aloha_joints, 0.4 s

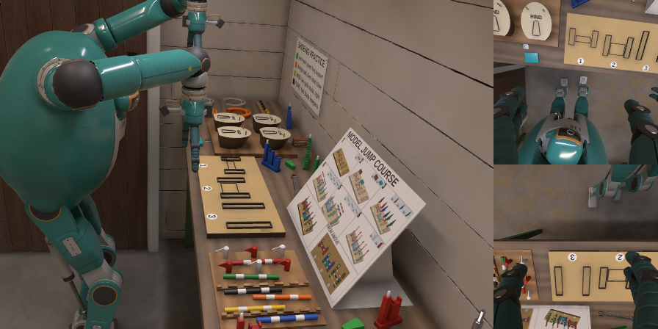R joints 76 104 -54 125 109 -89 -48, 330 -361 203, 1 0 -100, 0 100 0, 126, tips 0 -75 146, 12 74 147, -12 74 147. L joints 122 33 -61 85 -65 107 -5, 369 -33 364, 1 0 -100, 0 -100 0, 126, tips 0 75 145, 12 -74 147, -12 -74 147. Torso joints 478. Base. Camera 198 -1426 685, 23 88 -42, 97 -21 9
[2.126, 0.583, -1.070, 1.486, -1.141, 1.875, -0.079, 1.00, 0.000, 0.075, 0.145, 0.012, -0.074, 0.147, -0.012, -0.074, 0.147, 1.320, 1.818, -0.941, 2.186, 1.901, -1.562, -0.831, 1.00, 0.000, -0.075, 0.146, 0.012, 0.074, 0.147, -0.012, 0.074, 0.147, 0.478, 0.000, 0.000, 0.000]

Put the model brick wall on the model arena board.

[2.127, 0.579, -1.071, 1.481, -1.141, 1.877, -0.081, 1.00, 0.000, 0.075, 0.145, 0.012, -0.074, 0.147, -0.012, -0.074, 0.147, 1.320, 1.813, -0.942, 2.177, 1.904, -1.569, -0.836, 1.00, 0.000, -0.075, 0.146, 0.012, 0.074, 0.147, -0.012, 0.074, 0.147, 0.478, 0.043, -0.054, -0.020]
